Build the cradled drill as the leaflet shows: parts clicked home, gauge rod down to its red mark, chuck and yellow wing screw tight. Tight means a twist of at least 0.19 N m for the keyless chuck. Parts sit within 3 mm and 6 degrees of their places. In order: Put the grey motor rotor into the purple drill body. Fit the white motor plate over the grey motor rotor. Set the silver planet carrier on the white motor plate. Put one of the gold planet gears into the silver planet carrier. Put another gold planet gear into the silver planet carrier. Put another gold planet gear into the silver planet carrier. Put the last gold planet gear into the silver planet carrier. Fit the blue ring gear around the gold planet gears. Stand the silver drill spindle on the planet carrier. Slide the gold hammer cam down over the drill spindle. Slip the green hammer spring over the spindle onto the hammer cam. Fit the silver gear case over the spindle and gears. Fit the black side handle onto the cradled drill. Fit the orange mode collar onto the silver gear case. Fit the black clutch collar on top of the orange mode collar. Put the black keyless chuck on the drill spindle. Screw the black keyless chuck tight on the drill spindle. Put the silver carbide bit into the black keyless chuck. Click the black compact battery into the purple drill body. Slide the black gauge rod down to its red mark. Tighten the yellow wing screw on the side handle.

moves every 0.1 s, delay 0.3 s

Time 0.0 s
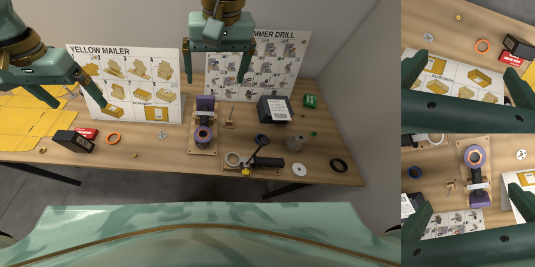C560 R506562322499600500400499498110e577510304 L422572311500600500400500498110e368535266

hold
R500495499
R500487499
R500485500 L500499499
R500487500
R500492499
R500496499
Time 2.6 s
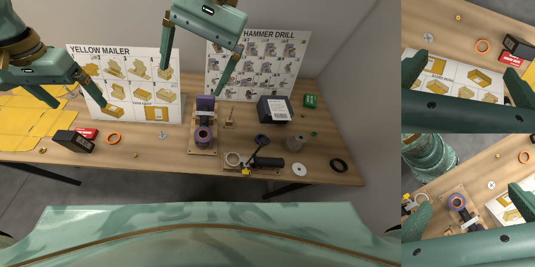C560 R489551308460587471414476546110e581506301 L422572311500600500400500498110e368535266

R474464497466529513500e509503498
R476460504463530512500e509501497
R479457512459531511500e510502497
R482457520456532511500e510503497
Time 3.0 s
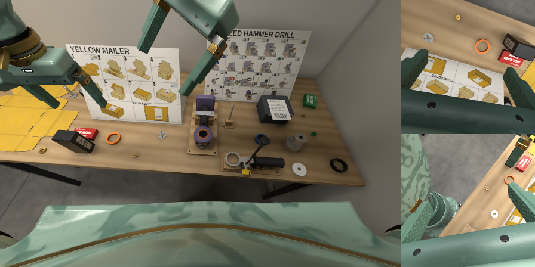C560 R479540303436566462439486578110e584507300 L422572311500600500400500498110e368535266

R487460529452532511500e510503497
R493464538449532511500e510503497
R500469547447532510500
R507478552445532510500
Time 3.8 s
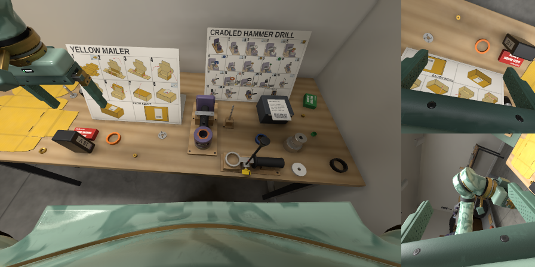C560 R470509330400503507505594533110e592508297 L422572311500600500400500498110e368535266

R535533541442530511500e509501495
R538541531444531511500e510502495
R540548521445531509500e509503496
R541548511449531507500e507501496
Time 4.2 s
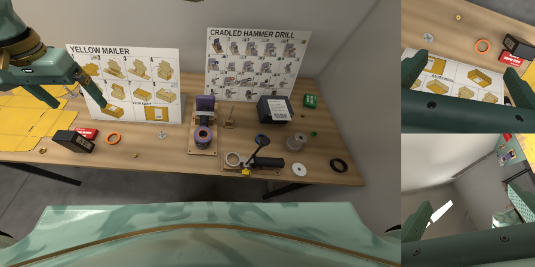C560 R481516353412511546485585450110e596508295 L422572311500600500400500498110e368535266

R541544501454531504500e505496495
R542535494460531500500e504493494
R542527488465528497500e503492494
R540523481468526495500e502491494
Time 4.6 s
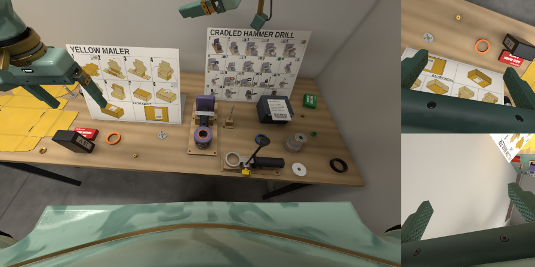C560 R498536361434545560444525421110e600509293 L422572311500600500400500498110e368535266

R537518476471524494500e501490494
R534514472473521493500e501490494
R531509470476519493500e501492495
R529505469478517492500e501493495
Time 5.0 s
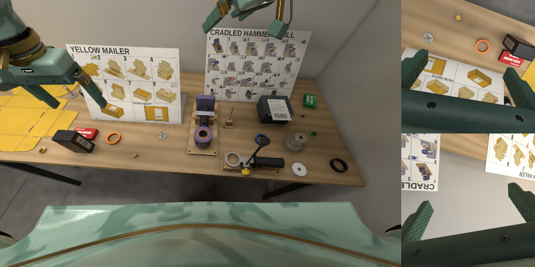C560 R516548354461577550416492447110e602506290 L422572311500600500400500498110e368535266

R526502470481514492500e501493495
R522500473483512493500e501494496
R520498474485510493500e500495497
R518497477487508493500e500496497
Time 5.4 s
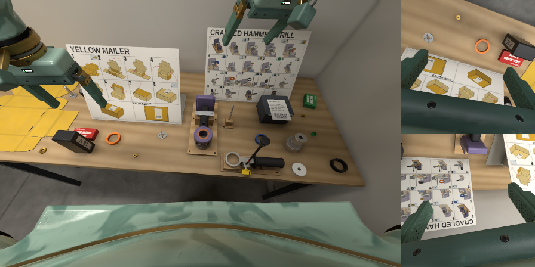C560 R529551342480594528404487476110e603503288 L422571311500600500400500498110e368535266

R516495481489507494500e500496497
R513495484492506495500e500497498
R510496486494504495500e500497498
R508496489495503496500e499497499
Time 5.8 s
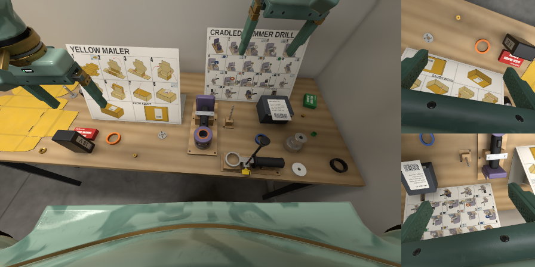C560 R538550331493599510401494492110e604501286 L422571311500600500400500498110e368535266

R506497493496502498500e500498499
R503498496497501499500e500500500
hold
hold
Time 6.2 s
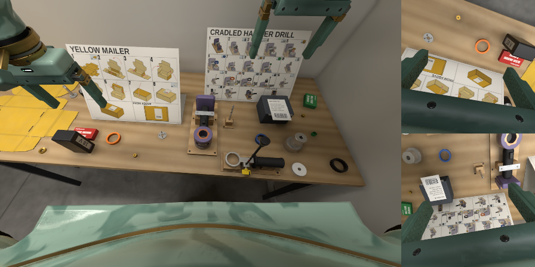C560 R542549326499600502400499498110e604500285 L422572311500600500400500498110e368535266

R500499499
hold
hold
hold
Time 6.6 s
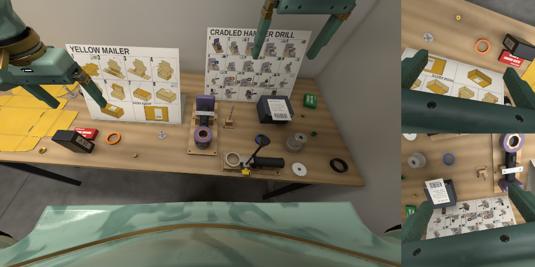C560 R542548325500600500400500499110e604500285 L422571311500600500400500498110e368535266

R500500500
B501504500
B501509499
B502515499
B503521498
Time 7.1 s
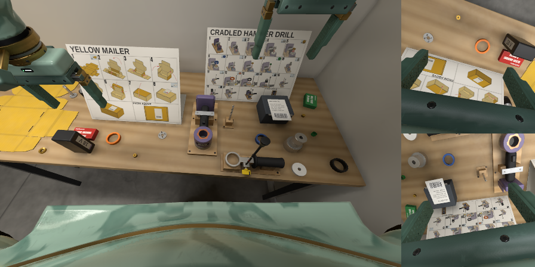C560 R542548325500600500400500499110e603500286 L422571311500600500400500498110e368535266

B504526498
B504531498
B505536497
B505540496
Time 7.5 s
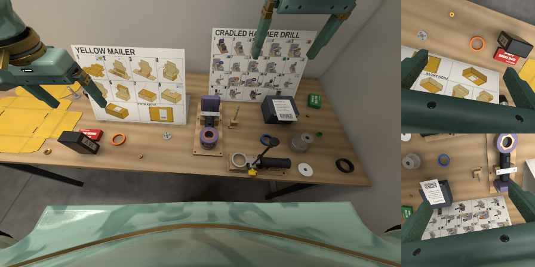C560 R543548325500600500400500499110e604500285 L422571311500600500400500498110e368535266

B506545496
B507549497
B507552496
B507555496
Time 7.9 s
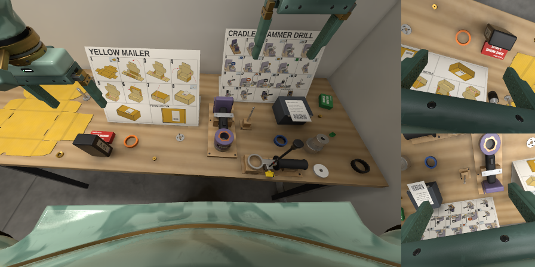C560 R542548325500600500400500499110e603500286 L422571311500600500400500498110e368535266

B508558495
B509559495
B509560495
B508562495
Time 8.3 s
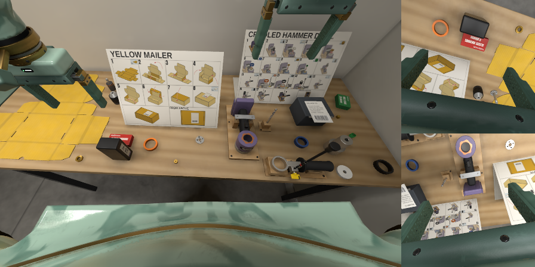C560 R542548325500600500400500499110e604500286 L422571311500600500400500498110e368535266

B508562495
B509562495
B509561496
B508560496
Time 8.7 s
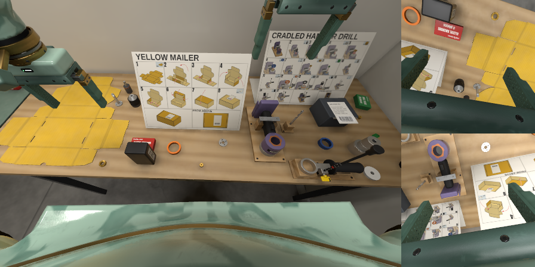C560 R543548325500600500400500499110e604500285 L422571311500600500400500498110e368535266

B508558495
B508556495
B507553496
B507549496
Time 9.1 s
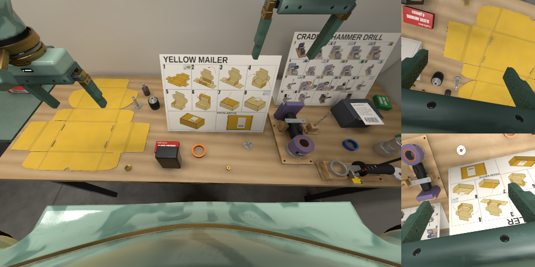C560 R543548325500600500400500499110e604500285 L422572311500600500400500498110e369535266

B507546496
B506542497
B505537497
B504532498
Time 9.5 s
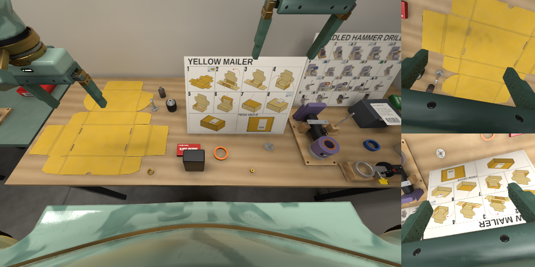C560 R543548325500600500400500499110e604500285 L422572311500600500400500498110e369535266

B504528498
B503523498
B502517498
B501511499
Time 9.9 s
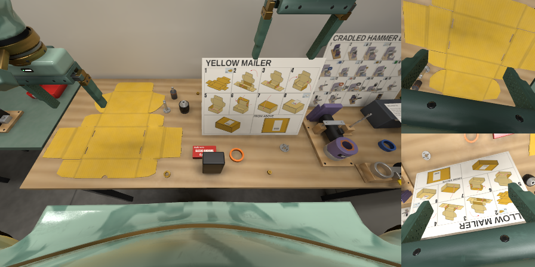C560 R543548325500600500400500499110e604500286 L422572311500600500400500498110e369535266

hold
hold
hold
hold
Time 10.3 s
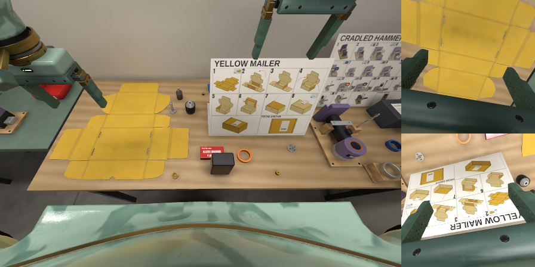C560 R543548325500600500400500499110e604500285 L422572311500600500400500498110e369535266

hold
hold
hold
R501510499 L506505509502503500460
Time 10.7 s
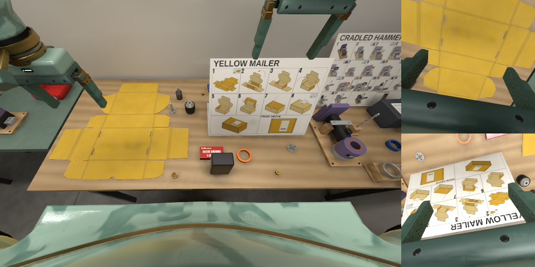C560 R543548325500600500400500499110e604500285 L422572311500600500400500498110e368535266

R500522499 L512511519503506500460
R500535501 L519517529504509500460
R500543501 L524520537506510499460
R500544500 L526522541507512499460
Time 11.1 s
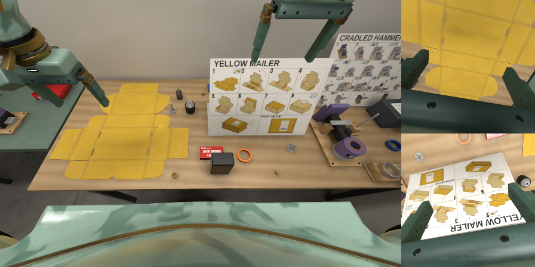C560 R543553325500600500400500499110e605503287 L424574315500600503400500503077e370537270

R500538499 L526522541508512499500
R500527499 L527522540508512498500
R500517499 L527521541508512498500e527529521
L527521541507512498500e529530519
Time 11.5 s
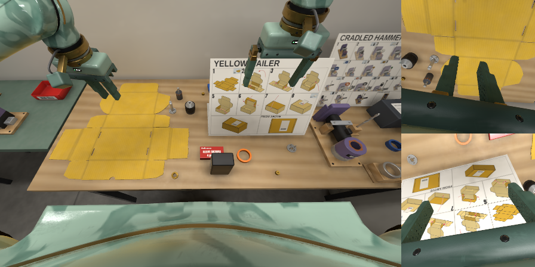C560 R542569325500600499400500499110e606510289 L433582330501600510402500517028e377543279

R500501499 L527521541507512497500
L528521541508512497500
L527521541508512497500
R500500500 L527521541507512497500
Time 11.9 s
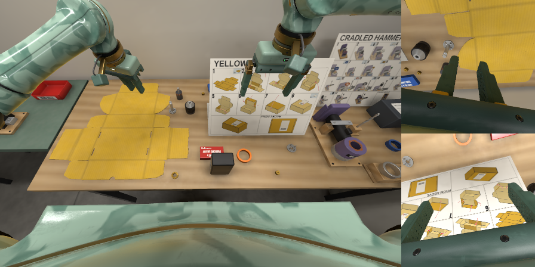C560 R542576325500600500400500499110e607515290 L446593350508598519407500537028e392557290

L527522541507512496500
L527523540507512496500
L527522539507512496500
L525523536507511496500
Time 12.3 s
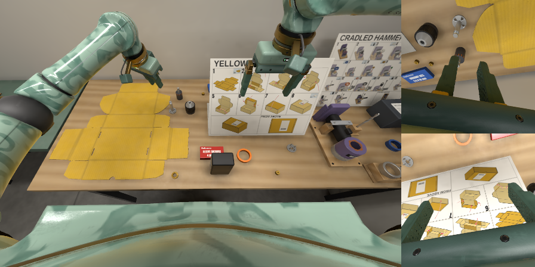C560 R542576325500600500400500499110e607515290 L458603368516595525415501553028e407565296

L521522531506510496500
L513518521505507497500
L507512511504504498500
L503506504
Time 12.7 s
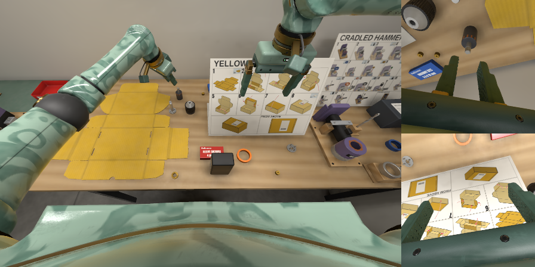C560 R542576325500600500400500499110e607515290 L468613383527592528426501567028e424567301

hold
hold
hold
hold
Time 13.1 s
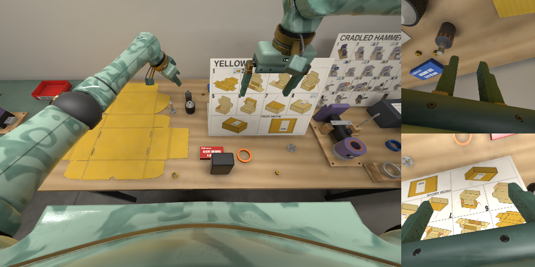C560 R542576325500600500400500499110e607515290 L470617386529591530428500569028e428567302

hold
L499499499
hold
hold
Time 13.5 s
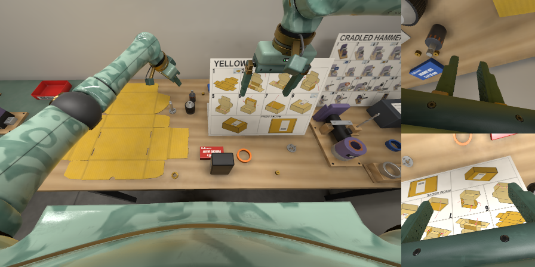C560 R542576325500600500400500499110e607515290 L470617386529591530428500569028e427567302

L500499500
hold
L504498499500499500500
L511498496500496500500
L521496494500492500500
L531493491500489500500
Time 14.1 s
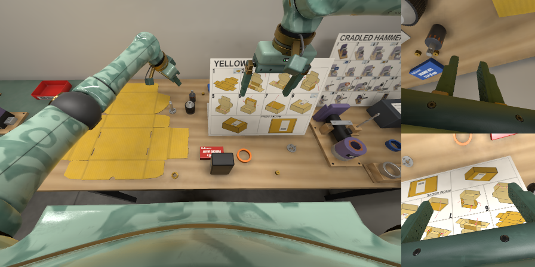C560 R542576325500600500400500499110e607515290 L470617386529591530428500569028e427567302

L534493491500488500500
L530497492500489500500
L521502494500491500500
L511507496500494500500
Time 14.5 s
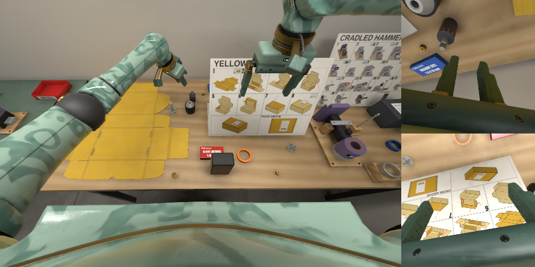C560 R542576325500600500400500499110e607515290 L481614383525591534420500559028e432569302

L504507498500497500500
hold
hold
hold
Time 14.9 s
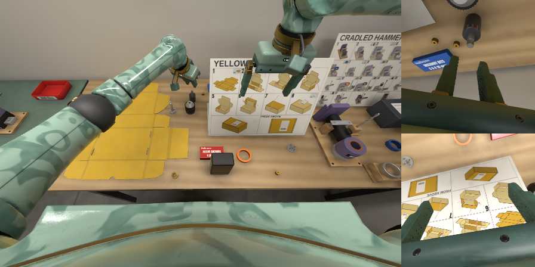C560 R542576325500600500400500499110e607515290 L488616381520591537413500549028e436570302

L499507500
L499515500
L500518499
L500517499
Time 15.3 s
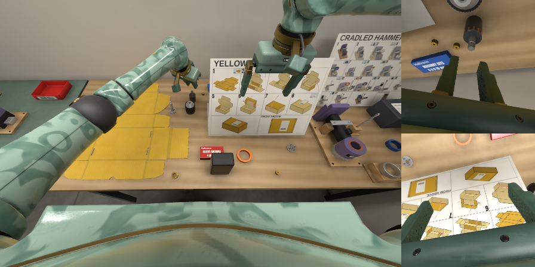C560 R542576325500600500400500499110e607515290 L488617381520591537413499549028e436570301

L499514499
L499510500
hold
L500501500
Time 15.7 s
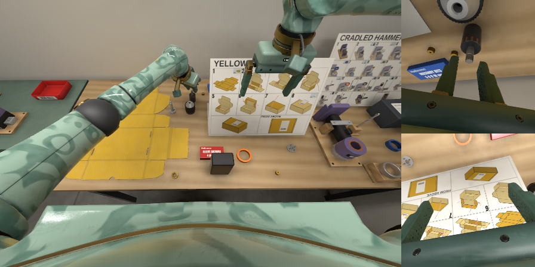C560 R542576325500600500400500499110e607515290 L488625381520591537413500549028e437573300

hold
hold
R510499502500499500500 L500499499
R522499505500497500500 L500499499500499500472
R534500508500496500500 L500500499
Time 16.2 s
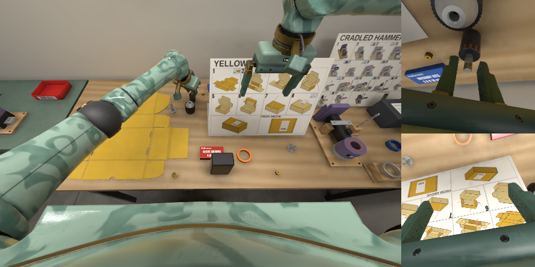C560 R542576325500600500400500499110e607515290 L488627381520591537413499549028e438573300

R542500511500495500500 L500498499
R546500512500494500500 L500488499
R546499512500494500500 L500475500500499499500
R543499511500495499500 L499460501500497499500
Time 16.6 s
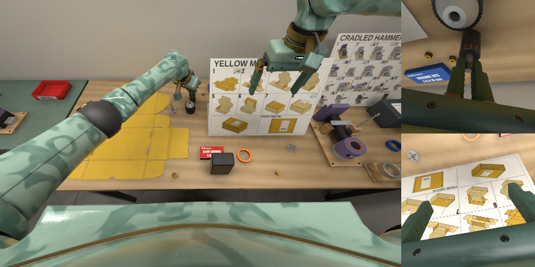C560 R553576328500600500400499494110e614518285 L488627381520591537413499548010e438573300

R537500510500496499500 L497450501500496500500e492480509
R527500507501497500500 L495446502500496500500
R517499504501498500500 L492447501500496500500
R507499501500499499500 L492449492500496500500
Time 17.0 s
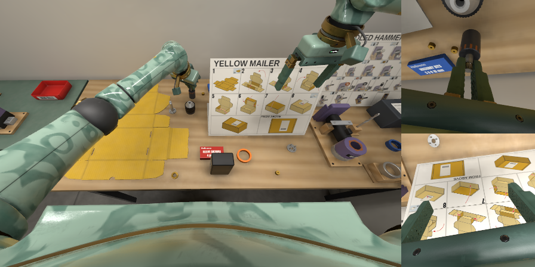C560 R571576333499600499401499487110e620521279 L487617381520591537411500547010e435570301

L494453481500496500500
L499463468500495500500
L505474457500495500500
L511483451499495500500
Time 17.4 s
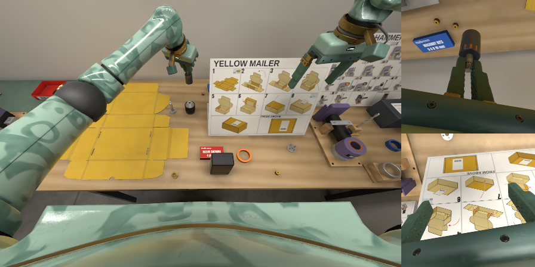C560 R579576335500600499401499483110e622523276 L484592379517591539408500540010e429561304

L515489450499494500500
L519493451499494500500
L523496452499494500500
L527499453499493500500
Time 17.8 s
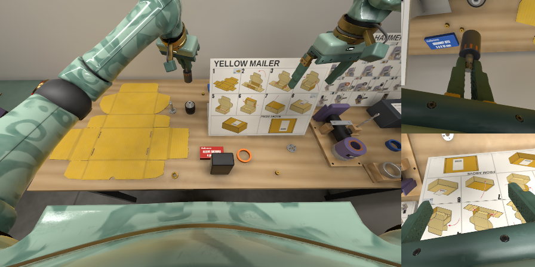C560 R579576335500600499401500483110e622523276 L487583364514590540406500534010e424561304

L531502455499492500500
L535505460499492500500
L538507466499493500500e536490505
L539510474500494500500e540495502
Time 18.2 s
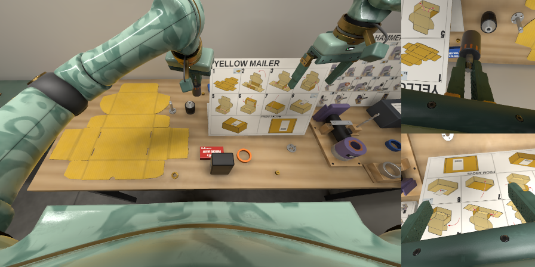C560 R579576335500600499401500483110e622523276 L498581342510590542403500523010e427555306

L538512483500494500500e538498500
L529510491500496500500e530502498
L518506496500498500500
L508502499
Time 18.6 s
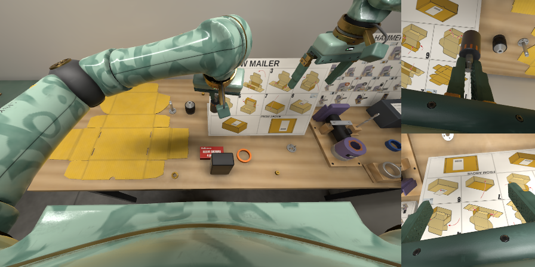C560 R579576335500600499401500483110e622523277 L514585329505591542401500512010e444552307

hold
hold
hold
B500497498
